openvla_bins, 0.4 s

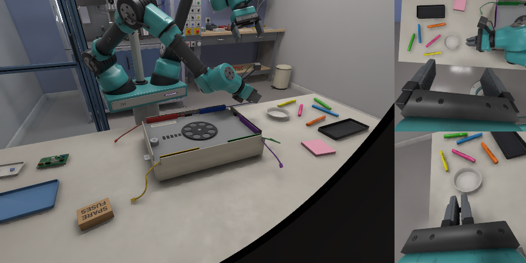R 243 -141 854, 80 31 51, 33 49 -81, 8. L 217 -404 857, 30 95 -4, -95 29 -14, 94. Camera 422, -1 -85 -52

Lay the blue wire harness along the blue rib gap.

129 143 139 128 128 128 0 128 128 128 128 128 128 255
